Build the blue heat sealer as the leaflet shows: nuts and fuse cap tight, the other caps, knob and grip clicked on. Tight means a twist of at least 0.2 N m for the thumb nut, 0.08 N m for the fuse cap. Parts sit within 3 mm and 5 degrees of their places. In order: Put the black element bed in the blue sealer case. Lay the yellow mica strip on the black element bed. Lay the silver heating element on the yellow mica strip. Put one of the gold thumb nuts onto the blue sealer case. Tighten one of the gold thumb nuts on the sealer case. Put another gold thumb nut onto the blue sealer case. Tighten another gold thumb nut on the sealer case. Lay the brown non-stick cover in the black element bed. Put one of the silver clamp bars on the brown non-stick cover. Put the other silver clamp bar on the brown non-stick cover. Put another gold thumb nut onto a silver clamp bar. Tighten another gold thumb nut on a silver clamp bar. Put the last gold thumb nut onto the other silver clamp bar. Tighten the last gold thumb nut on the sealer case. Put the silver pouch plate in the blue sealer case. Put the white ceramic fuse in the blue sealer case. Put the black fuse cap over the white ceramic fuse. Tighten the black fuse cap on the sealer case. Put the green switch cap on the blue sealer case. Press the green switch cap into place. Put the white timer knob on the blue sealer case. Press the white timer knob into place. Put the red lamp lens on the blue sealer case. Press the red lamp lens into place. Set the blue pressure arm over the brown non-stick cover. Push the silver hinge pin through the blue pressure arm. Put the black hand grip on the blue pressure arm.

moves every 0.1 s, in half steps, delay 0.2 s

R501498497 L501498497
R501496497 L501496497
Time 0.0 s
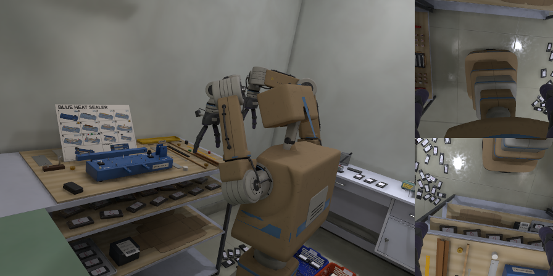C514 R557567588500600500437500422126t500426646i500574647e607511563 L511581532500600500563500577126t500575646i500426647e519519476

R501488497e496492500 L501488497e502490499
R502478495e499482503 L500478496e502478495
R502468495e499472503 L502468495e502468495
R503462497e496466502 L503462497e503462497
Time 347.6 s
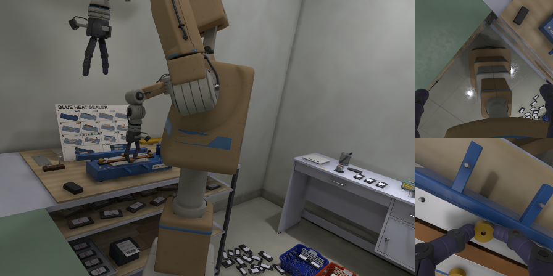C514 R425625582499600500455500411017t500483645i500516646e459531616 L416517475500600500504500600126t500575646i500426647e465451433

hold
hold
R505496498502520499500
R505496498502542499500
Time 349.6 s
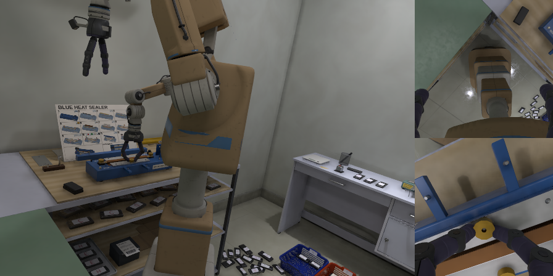C514 R425625583500600501406500466017t500483645i500516646e459532616 L416517475500600500504500600126t500575646i500426647e465451433

R502494490500450500500t500496500i500504500
Rt500498499
hold
hold
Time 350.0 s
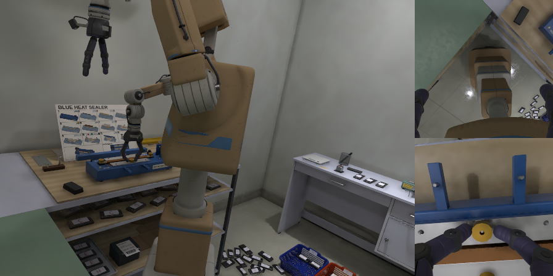C514 R425624582500600501420500440026t500478646i500520646e458532615 L416516475500600500504500600126t500575646i500426647e465451433

hold
hold
R504498498t500503501i500496500
R504498500500502500500
R504498500500504500500i500496500
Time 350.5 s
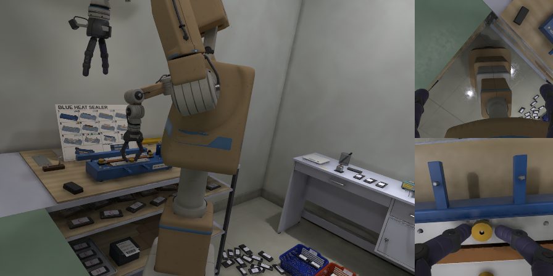C514 R425624582500600501420500440026t500478645i500521646e458532615 L416517475500600500504500600126t500575646i500426647e464451434

R504498498500504500500t500498500i500496500
R504498498500508500500t500505498i500492497
R504498498500510500500t500515494i500478490
Rt500525489i500466481
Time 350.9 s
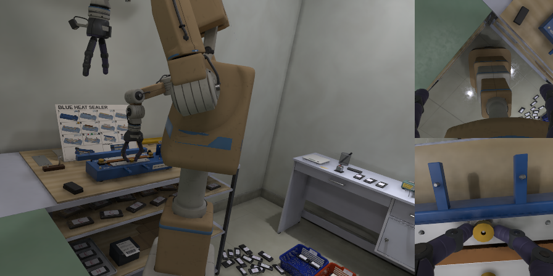C514 R425625582500600500418500442022t500479646i500518647e459532615 L416517475500600500504500600126t500575646i500426647e464451434

R502496499500502500500t500525488i500464479
Ri500464479
hold
hold
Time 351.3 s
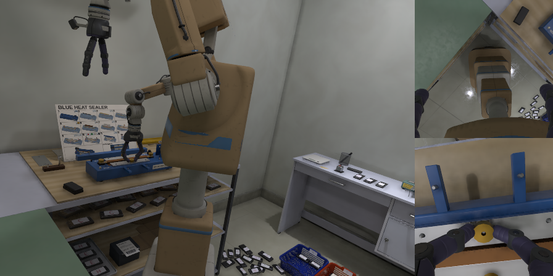C514 R425625582500600500416500445017t500483645i500516646e459532616 L416517475500600500504500600126t500575646i500426647e464451434

R502496499500522500500
R502496499500544500500e497496499
R502496499500554500500
R501496497501550502500
R501496497501532502500
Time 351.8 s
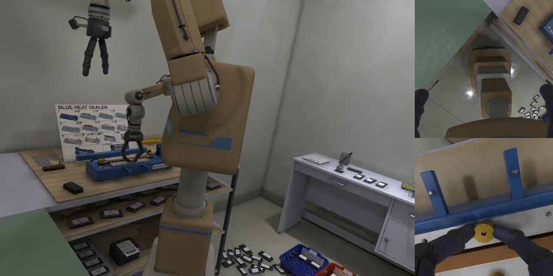C514 R425625582500600500407500463017t500483645i500516646e459532616 L416517475500600500504500600126t500575646i500426647e464451434

hold
hold
R501496497500528500500
R501496497500552500500
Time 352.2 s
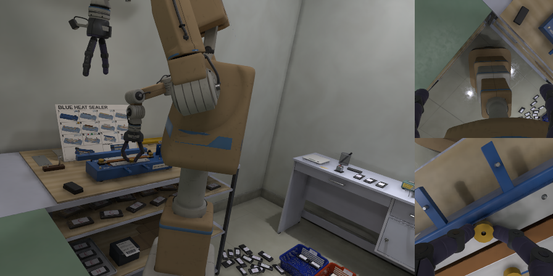C514 R425625582500600500402500481017t500482645i500516646e459532616 L416517475500600500504500600126t500575646i500426647e464451434

R499496498500540500500
R501496502502516499500
hold
R502496505
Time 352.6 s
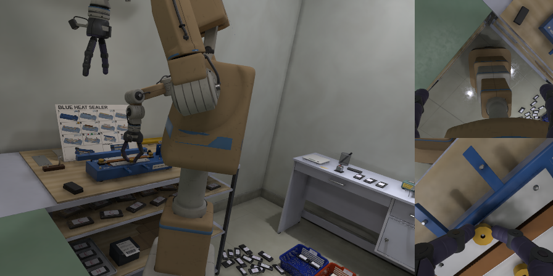C514 R425625581500600499400500505016t500482645i500515645e459533615 L416517475500600500504500600126t500575646i500426647e464451434

Rt500518492i500473486
Rt500506498i500490497
Rt500499500i500501500
Rt500497500i500503500
Rt500497500i500503500
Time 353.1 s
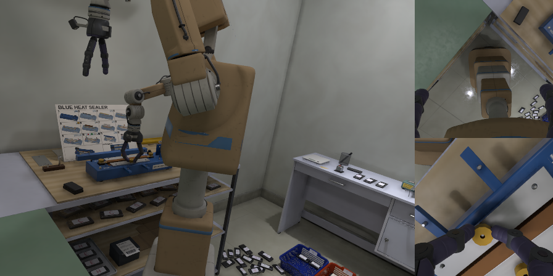C514 R425625581500600500400500505018t500481645i500516646e459533615 L416517475500600500504500600126t500575646i500426647e464451434

hold
hold
Ri500501499
R503492497t500502499
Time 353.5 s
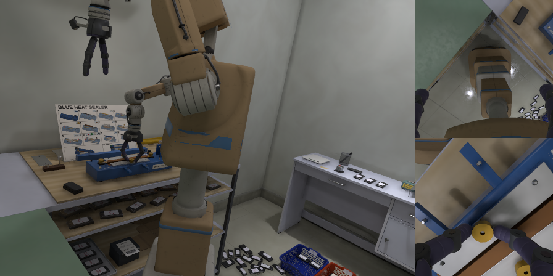C514 R425625583500600500400500506024t500478645i500519646e459533615 L416517475500600500504500600126t500575646i500426647e464451434

R504468498e495476502
R504440505t500501500i500501500e499448512
R518424531504500500500i500502501e517436523
R536426561508500499500t500498501e543448533
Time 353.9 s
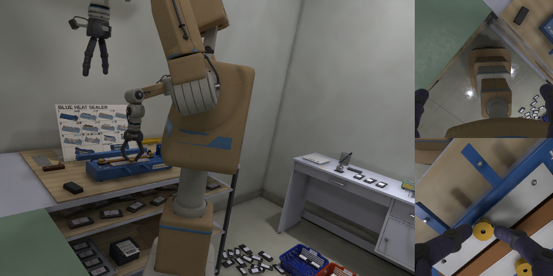C514 R425621583500600500400500505024t500479645i500519645e459528617 L416517475500600500504500600126t500575646i500426647e464451434

R551444585510500498500i500502501e565462539
R558464601513498499500t500498501i500502501e578476538
R558482606513498499500e582488531
R560490609514500498500
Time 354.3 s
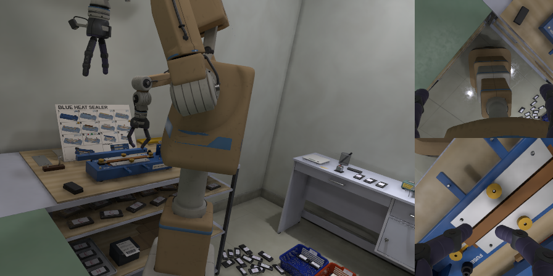C514 R433608597500600505400500505027t500478646i500521646e473519625 L416516475500600500504500600126t500575646i500426647e464451434

R561494607514500498500i500501500
R561496607514500498500
R561496607514500498500
R561498607515500500500
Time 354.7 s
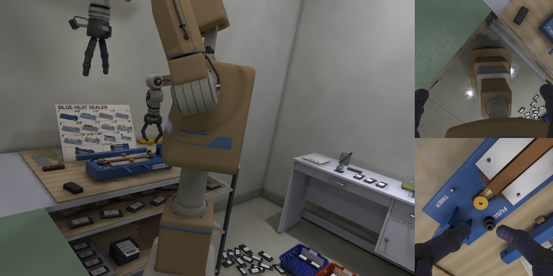C514 R445606621501599515400500505029t500477646i500523647e491518629 L416517475500600500504500600126t500575646i500426647e464451433

R560504605513498501500
R557512604513498501500
R555528598513500499500
R548542588513500499500
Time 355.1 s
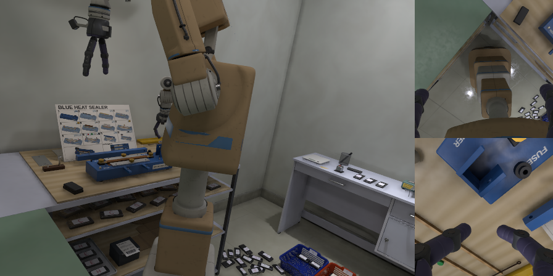C514 R457607644501597523400500504030t500477646i500523647e505517630 L416517475500600500504500600126t500575646i500426647e464451433

R534552562511500500500
R517550528
R508532508
hold
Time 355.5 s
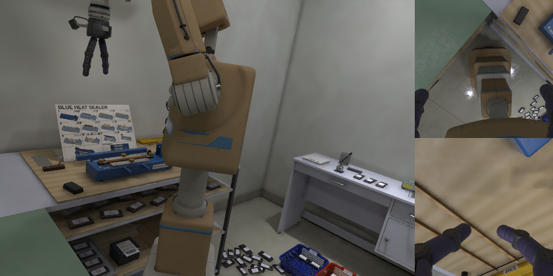C514 R466617661502595530400501504030t500477646i500523647e505517630 L416517475500600500504500600126t500575646i500426647e464451433

hold
hold
hold
B502500509
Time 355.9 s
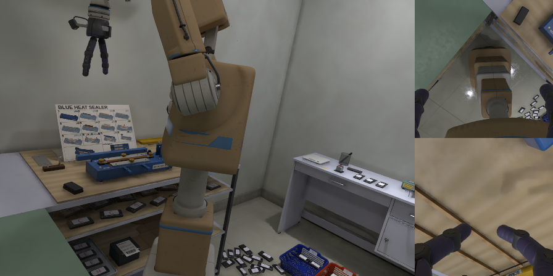C514 R466620662502595531400501504030t500477646i500523647e505518630 L416517475500600500504500600126t500575646i500426647e464451433

B505501524
B508501539
B510501552
B512501564
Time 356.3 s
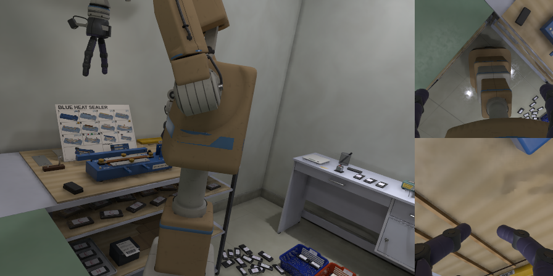C514 R457620660500595531400500499030t500477646i500523647e494518629 L416516471500600500499500600126t500575646i500426647e466451431

B513502568
B514502569
R504496498 B513502565
B511501558
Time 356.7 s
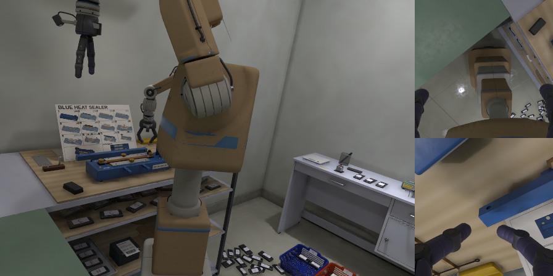C514 R419620647495595530402501481030t500477646i500523647e461518625 L414517454500600500480500598126t500575646i500426647e472451424

B509501544
B506501530
B503500515
B502498511
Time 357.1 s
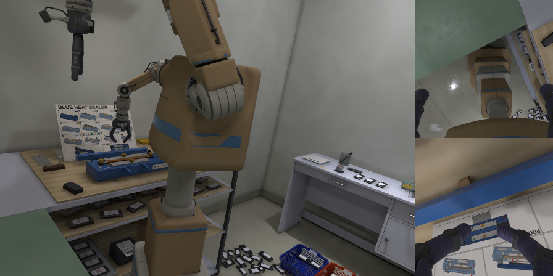C514 R391620632490595529406501466030t500477646i500523647e438518617 L416517441500600500465500594126t500575646i500426647e477451420

B505495522
B509492538
B512490551
B514488562
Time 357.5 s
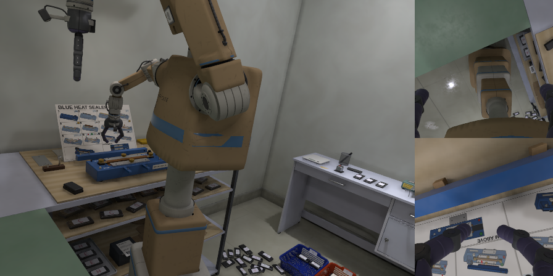C514 R381620627488595528408500460030t500477646i500523647e426518614 L418516437500600500460500592126t500575646i500426647e478451421

B516487569
B516487570
B515488568
B513489559
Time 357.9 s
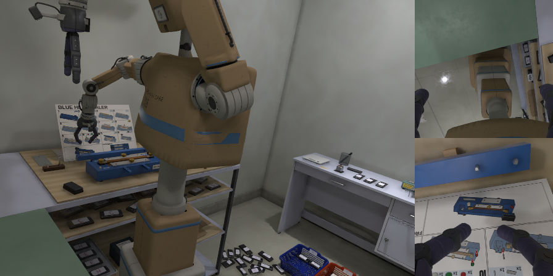C514 R348620606483595526417501444030t500477646i500523647e395518601 L419517426500600500444500583126t500575646i500426647e483451421

B511491547
B508493532
B504497515
hold
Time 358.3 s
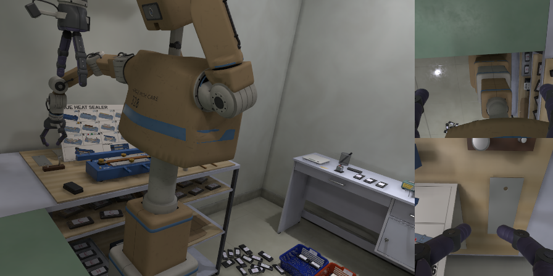C514 R324620583479595523427501431030t500477646i500523647e373518589 L423517417500600500431500572126t500575646i500426647e487451423

hold
hold
hold
hold
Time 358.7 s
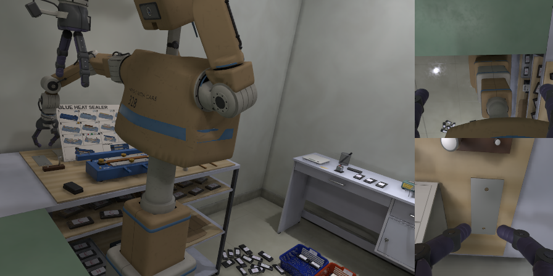C514 R322620581479595522428500430030t500477646i500523647e372518588 L424516417500600500430500571126t500575646i500426647e487451423

hold
hold
hold
R495506509
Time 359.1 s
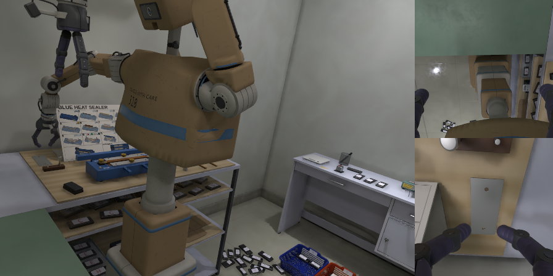C514 R322620581479595522428501430030t500477646i500523647e372518588 L423517417500600500430500571126t500575646i500426647e486451423

R486516517
R478524525500502500500
R475526528
R478522525499502503500
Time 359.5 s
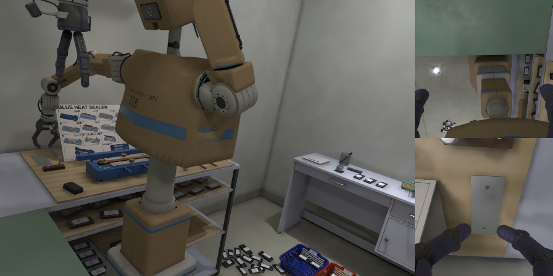C514 R320623584479595522428501431030t500477646i500523647e370519585 L423517417500600500430500571126t500575646i500426647e486451423

R487516519
R493506510
hold
hold
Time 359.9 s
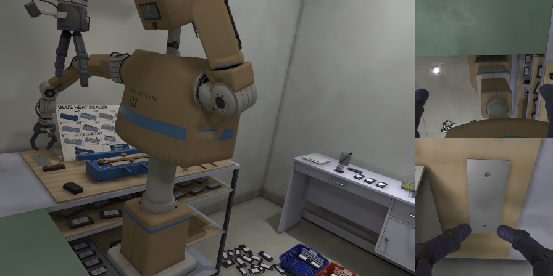C514 R315628589479595522427500431030t500477646i500523647e367521582 L423517417500600500430500571126t500575646i500426647e487451423

hold
R504504498t500494500i500505500
R504514498t500484500i500516500
R501516497
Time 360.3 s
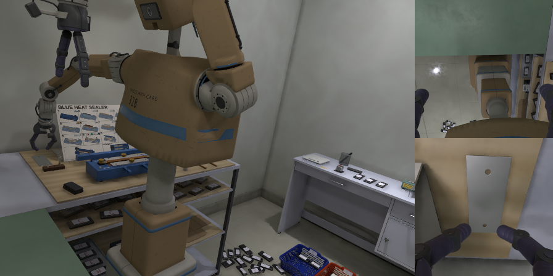C514 R315629589479595522427500431031t500476646i500524647e367521582 L423517417500600500430500571126t500575646i500426647e486451423

R502516499
R504516498t500496500
R504516498
R502518499
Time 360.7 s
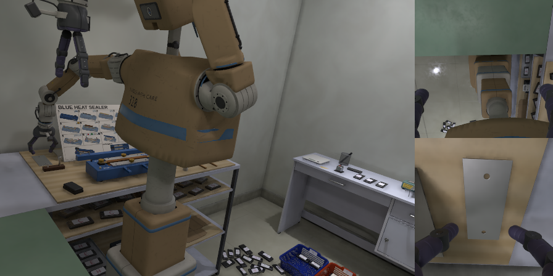C514 R314633588479595522427500431060t500461646i500538647e364523579 L423517417500600500430500571126t500575646i500426647e486451423

R501520497
R502522499
R504524498
R504518498
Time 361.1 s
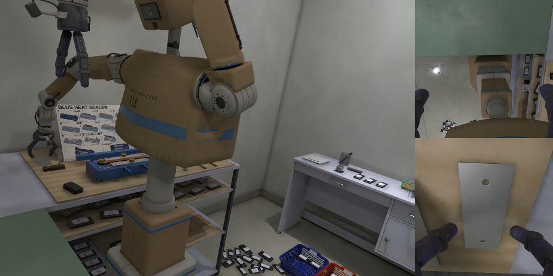C514 R314639588479595522427500431062t500461646i500539647e362526576 L423517417500600500430500571126t500575646i500426647e486451423

R503510501
R504504500
hold
hold
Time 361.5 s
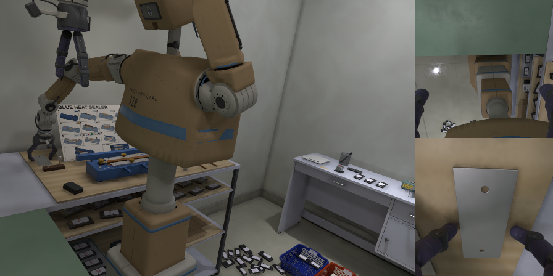C514 R314641588478595522427500431062t500461646i500539646e362528574 L424517417500600500430500571126t500575646i500426647e486451423

Rt500505500i500495500
hold
R504502500
Rt500505500
Rt500505500
Rt500505500
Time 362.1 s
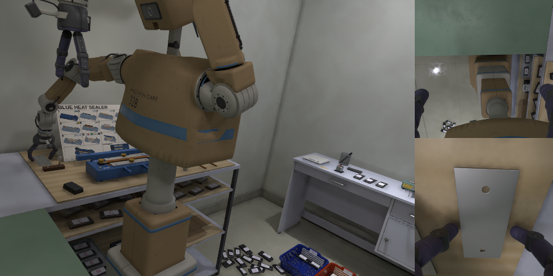C514 R314641588479595523427500431059t500463646i500539646e362529574 L423517417500600500430500571126t500575646i500426647e486451423

Rt500506499i500492499
Rt500517496i500476495
Rt500527492i500462488
Rt500529491i500462486
Rt500524492i500466487
hold
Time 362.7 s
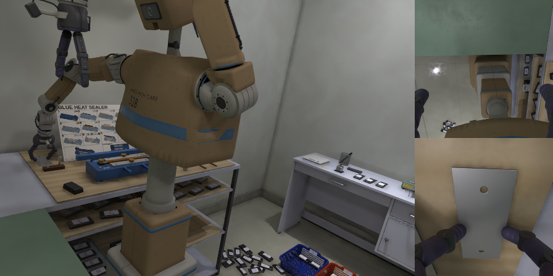C514 R314642588479595523427500431040t500472645i500528645e361529574 L423517417500600500430500571126t500575646i500426647e486451423

hold
hold
hold
hold
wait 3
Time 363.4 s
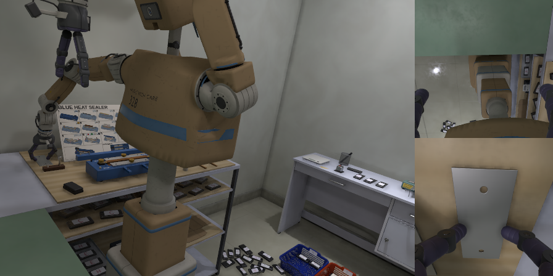C514 R314642588479595522427500431040t500472645i500528645e362529574 L423517417500600500430500571126t500575646i500426647e486451423

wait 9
R503498501
hold
hold
hold
hold
hold
hold
hold
R503496501
hold
hold
R504496498
R504494498
R504490498
R504484498
R504476500
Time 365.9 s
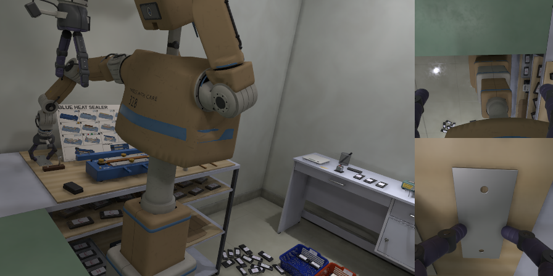C514 R314641588479595522427500431039t500472645i500528646e362528575 L423517417500600500430500571126t500575646i500426647e486451423

R503470501
R503466501
R503468501
R504478498
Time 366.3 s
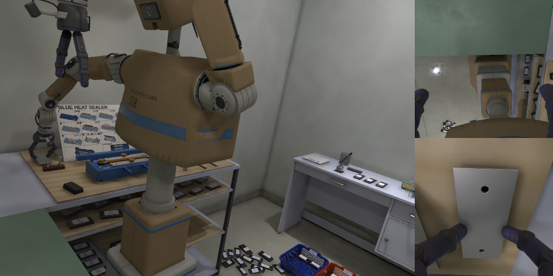C514 R314637588479595522427500431039t500473645i500528646e364525578 L423517417500600500430500571126t500575646i500426647e487451423

hold
hold
hold
R508490479499486498500
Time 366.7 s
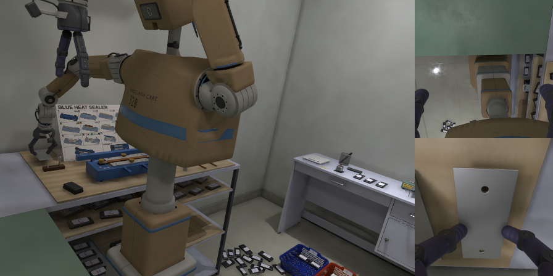C514 R314634588479595522427500431039t500473645i500528646e364524579 L423517417500600500430500571126t500575646i500426647e486451423

R515486456499474494500
R523482437498462490500
R526480425498456490500
R528478415498450490500
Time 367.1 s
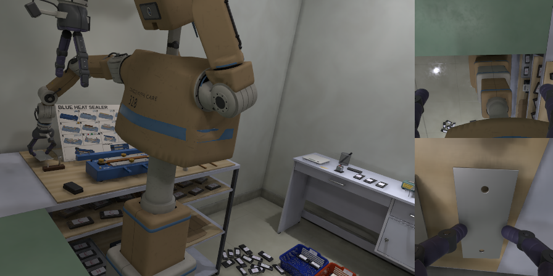C514 R317632580479596518440502420039t500473645i500528646e365522580 L423517417500600500430500571126t500575646i500426647e487451423

R528478411498446490500
R529478408496444491500
R530478410494446492500
R530478410495446494500
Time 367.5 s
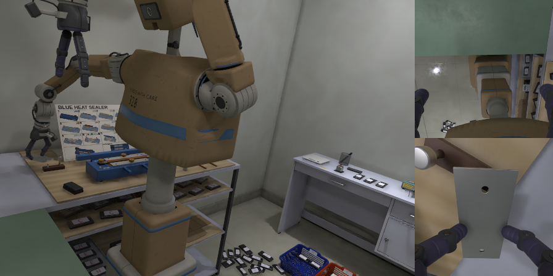C514 R322629561481598509475504403039t500473645i500528646e366521581 L423517417500600500430500571126t500575646i500426647e486451423

R530478410496444495500
R528478411494444496500
R529478408495444498500
R529478408496446500500
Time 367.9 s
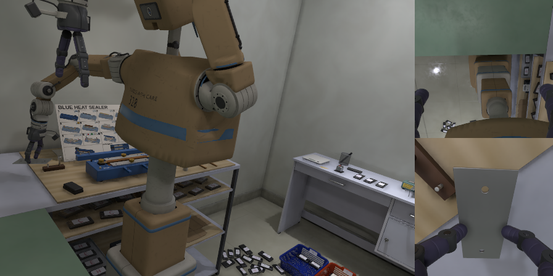C514 R328625542483599498516500401039t500473645i500528646e364521579 L423517417500600500430500571126t500575646i500426647e486451423

R530480410494446501500e476500471
R528480411492446501500
R527476409493446503500
R531478412494446505500
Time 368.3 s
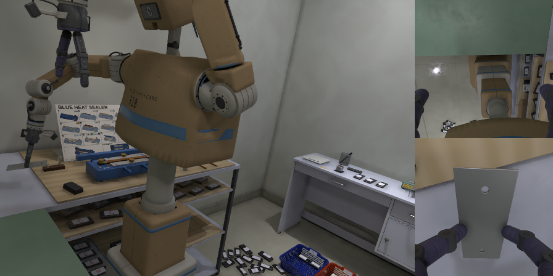C514 R334621522486598487554497416039t500473645i500528646e360521573 L423517417500600500430500571126t500575646i500426647e486451423

R530478410492446508500
R527480418492450508500
R526482425492454508500
R521484438492464508500
